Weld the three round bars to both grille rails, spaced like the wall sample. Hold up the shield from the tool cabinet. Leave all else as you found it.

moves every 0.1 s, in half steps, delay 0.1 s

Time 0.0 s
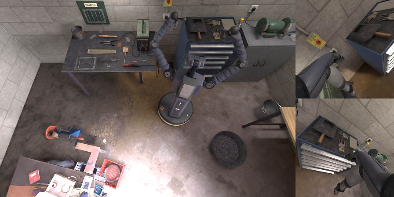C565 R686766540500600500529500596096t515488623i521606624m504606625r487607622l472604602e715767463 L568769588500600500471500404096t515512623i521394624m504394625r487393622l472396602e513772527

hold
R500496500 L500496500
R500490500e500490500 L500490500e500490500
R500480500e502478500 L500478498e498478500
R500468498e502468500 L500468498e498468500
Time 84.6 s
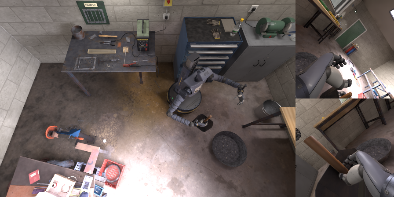C565 R691961383568525569572495431022t516528624i520565626m503565625r488562621l473561609e569954403 L759885419416500445445500584051t515486625i521420626m504420625r487419622l473417609e766937526

R559438527509508493500
R559440527507508493500
R559440527507508495500
R559440527507508495500
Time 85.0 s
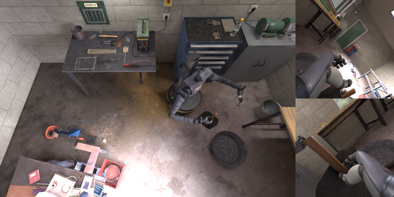C565 R706946390574517566567496426022t516528624i520565626m503565625r488562621l473561609e577951394 L759887417417500444444500583051t515486625i521420626m504420625r487419622l473417609e766938525

R561440527507508493500e560518493
R561440527509508493500e576550521
R561440527509508495500t502537484r500498500
R561440527507508495500
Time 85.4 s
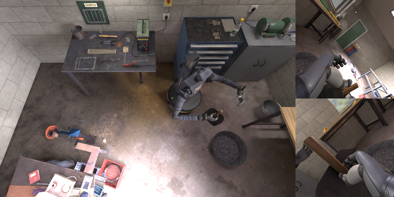C565 R718935395577510563563497423022t516528624i520565626m503565625r488562621l473561609e587955394 L759887417417500444444500583051t515486625i521420626m504420625r487419622l473417609e766938525

R561440525507508495500
R561440527507508495500
R559442527507508493500
R550450523507508493500
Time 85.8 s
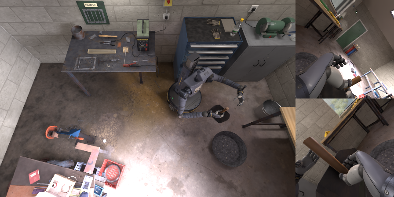C565 R731922401581504559559499419022t515528624i520565626m503565625r487563621l473561609e608964401 L759887417417500444444500583051t515486625i521420626m504420625r487419622l473417609e766938525

R539460518505506495500
R522476511
hold
hold
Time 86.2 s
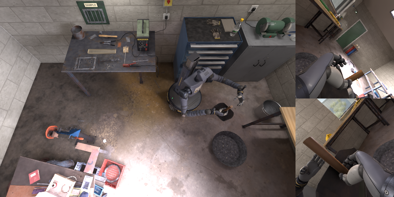C565 R738915404583500556556500417022t515528624i520565626m503565625r487563621l473561609e622966406 L759887418417500444444500583051t515486625i521420626m504420625r487419622l473417609e766938525

hold
R498498502 L484498488503500495500t500495500i500505500m500505500r500504500l500505500
L466498475509500491500t501492499i500503499m500502499r500505500
L457496468510500488500t501481497i500508499m500504499l500504500
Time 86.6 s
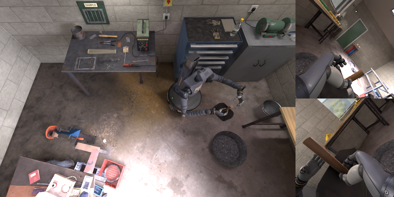C565 R738915404583500556556500417022t515528624i520565626m503565625r487563621l473561609e622966407 L757887416417503444444500583046t515484625i521423626m504422625r487421622l473420609e766937524

L455498469510500488500t500496500i500502500m500501500
L455500469511500490500t500505501m500502501
L459500472509500491500
L464500477505500493500t500505500i500499500m500501500
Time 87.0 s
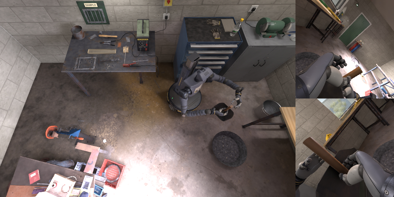C565 R738915404583500556556500417022t515528624i520565626m503565625r487563621l473561609e622966407 L746887408418515445444498583040t515480625i521426625m504425626r487424622l472422609e769932517

L468502479504500497500
L473504482
L476504486
L476502486
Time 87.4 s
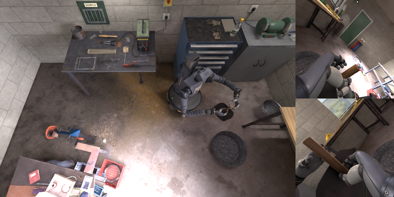C565 R738915404583500556556500417022t515528624i520565626m503565625r487563621l473561609e622966407 L740888404418517446444497583042t515482624i521425625m504425625r487424622l472422609e769931513

L477502485
L487502492500500498500
hold
Rm501488494r500498500
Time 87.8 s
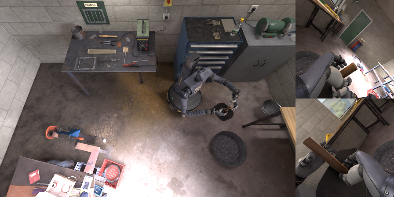C565 R738915404583500556556500417022t515528624i520565626m503565625r487563621l473561609e622966407 L737888402418517446444498583042t515482624i521425625m504425625r487424622l472422609e769932511

hold
Lt500496500i500504500m500504500r500505500l500505500
Lt500495500i500505500m500505500l500506500
Lt500495500i500505500m500505500r500505500l500506500
Lt500496500i500505500m500505500r500505500l500505500
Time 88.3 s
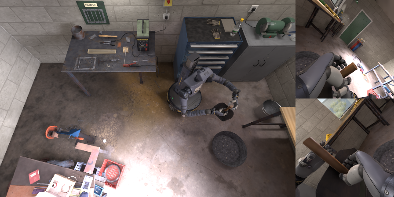C565 R738915404583500556556500417022t515528624i520565625m504565625r487563621l473561609e622966407 L738888402418517446444498583034t515478624i521429625m504429625r487428622l472427609e769932511

Lt500496500i500505500m500505500r500505500l500505500
Lt500496500i500505500m500505500r500505500l500505500
Lt500496500i500505500m500505500r500505500l500505500
Lt500494499i500503499m500502499r500506500l500505500
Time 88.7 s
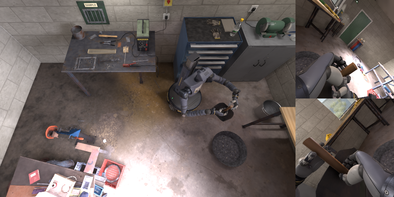C565 R738915404583500556556500417022t515528624i520565625m504565625r487563622l473561609e622966407 L738888402418517446444498583026t515475625i521434626m504434626r487434622l472434609e769932511

Lt502479494i500510497m500505498r500503499
L498500500t504465486i499516494m500508496r501505498
Lt504462483i499518493m500510496r501507498
Lt504462483i499520492m501512495r501506498l500502500
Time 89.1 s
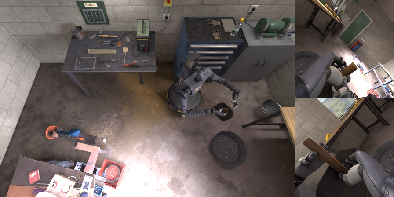C565 R738915404583500556556500417022t515528624i520565625m504565625r487563622l473561609e622966407 L738888402418517446444498583022t516473624i521436625m504435625r487435622l472438609e769932511

R500498500 Li499521492
Lr501507498
hold
Lt503471489i500516495m500509497r500505498
Lt501490498i500506499m500503499r500502499
Lt500501500i500499500m500499500r500499500l500499500
Lt500502500i500498500m500498500r500498500l500497500
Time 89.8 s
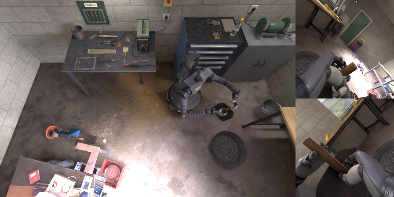C565 R738916404583500556556500417022t515528624i520565625m504565625r487563622l473561609e622966407 L737888402418517446444498583023t516472624i520435625m504435625r487435622l472440609e769932511

Lt500502500i500497500m500497500r500497500l500496500
Lt500503500i500496500m500496500r500496500l500495500
Lm500498500l500497500
Li500499500m500499500r500498500l500493500
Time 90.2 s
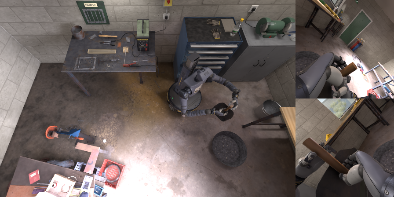C565 R738916404583500556556500417022t515528624i520565625m504565625r487563622l473561609e622966407 L737888402418517446444498583029t515476624i520432626m504431625r487431622l472435609e769932511

Ll500494500
L502498502t500499500
L505498503t500495500i501505500m500505500r500505500l501505500
Lt500494500i501506500r500506500
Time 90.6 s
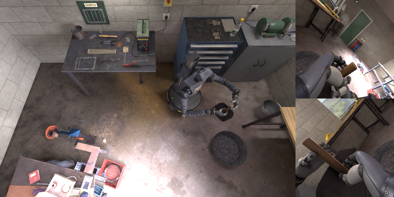C565 R738916404583500556556500417022t515528624i520565625m504565625r487563622l473561609e622966407 L738888402418517446444498583032t515477624i520430626m504430626r487430622l472429609e769932511

Lt500495500i500506500m500506500r500506500l500505500
Rt502537484i500476490 Lt500493498i500504499m500502499r500506500l500505500
Lt502478493i499510496m500505497r500504499
Lt504464486i499517494m500508496r501506498
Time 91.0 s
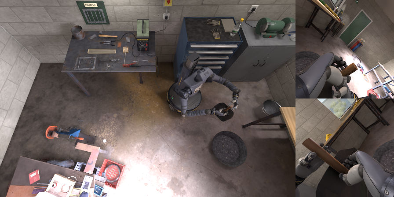C565 R738916404583500556556500417022t515528624i522565626m504565625r487563622l473561609e622966407 L738888403418517446444498583024t515474625i521436626m504435625r487436622l472437609e769932511

L500500500t504461483i499519493m500510496r501507498
Li499520493r501507498l500501500
Lm500511496
hold
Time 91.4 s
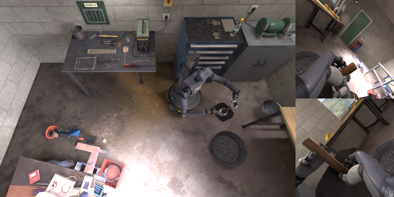C565 R738916404583500556556500417022t516528624i523565626m504565625r487563622l473561609e622966407 L738888402418517446444498583022t516472624i520435625m504435625r487435622l473439609e769932511

Li500521492
Rt501529489i498482493m501491496r500498500
Rt500510497i499494498m500497499r500499500
Rt500499500i500501500m500501500r500501500l500501500
Rt500498500i501502500m500502500r500502500l500503500
R500500500t501498500i501503500m500503500r500504500l500504500
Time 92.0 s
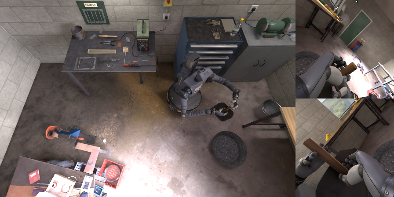C565 R738915404583500556556500417026t515525624i522566626m504566625r487565622l473562609e622966407 L738889402418517446444498583022t516472624i521435625m504435625r488435622l473439609e769932512

Rt501497500i501504500m500504500r500505500l500505500
Rt500489500i499511500m500512500r500511500l501513500
Rm500509500r500511500l500513500
Rt499494500l500511499
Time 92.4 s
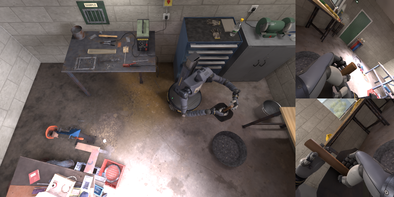C565 R738915404583500556556500417041t516518625i523575626m504575625r487573622l473572610e622966407 L738889402418517446444498583022t516472624i521435625m503435625r487435622l473439609e769932512

Ri499501500
Ri499500500
Rt500501500l500501500
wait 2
R484500490 L507496507
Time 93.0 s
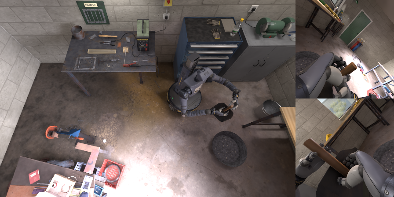C565 R738915404583500556556500417047t515515624i521578626m504577625r487578622l473580609e622966407 L738889402418517446444498583022t516472624i521435625m503435625r487435622l473439609e769932512

R469500481 L517492516e505490517
R460500474 L520484527500500500500e508486527
R457504472 L520478537500502502500
R455508473 L516468550498504502500t503463483m501511496r500508497
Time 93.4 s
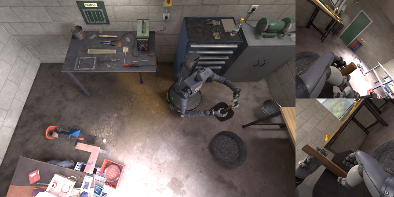C565 R732916399583500556556500417047t515516624i521578626m504577625r487579622l473580609e614966403 L741887407418517446445498583022t515472624i521435625m503435625r488435622l473439609e770930517

R455510471 L511458559498504502500
R455514471 L508454562498504502500
R455522471 L508458562499506504500
R455526469 L508458564499506504500
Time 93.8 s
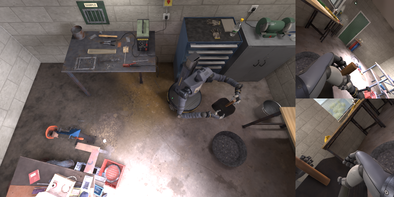C565 R723918394583500556556500417047t515516624i521578626m504577625r487579622l473580609e604964400 L744879417416514447447498584022t515472624i521435625m504435625r487436622l473439609e771927523

R455528471 L510456563498506502500
R460526474e434470482 L510456561496506503500
R468522477e445470482 L508458562496506503500
R482512487e470482490 L508458564498504502500
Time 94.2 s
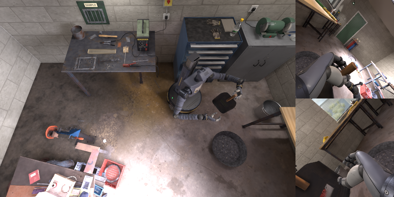C565 R713925387583500556556500417047t515516624i521578626m504577625r487579622l473580609e587958396 L746869433413511451451498587022t515472624i521435625m504435625r487436622l473439609e771924533

R493504495e490494498 L508456564499504504500
L510456561497506505500
L510456561496506503500
L508458562498506502500
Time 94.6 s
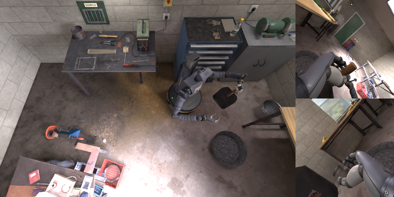C565 R711926386583500556556500417047t515516624i521578626m504577625r487579622l473580609e585957396 L748861445412508453453498588022t515472624i521435625m504435625r487436622l473439609e771921538

L508458562499506504500
L508458562499506504500
L508458564496506503500
L508456564496504503500
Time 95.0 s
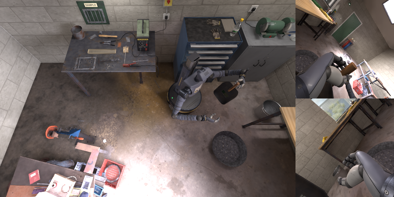C565 R711926386583500556556500417047t515516624i521578626m504577625r487579622l473580609e585957396 L749852459410505457457498590022t515472624i521435625m504435625r487436622l473439609e770919543

L508456562499504504500
L508456562499506504500
L508458562496506503500
L506462554496504503500
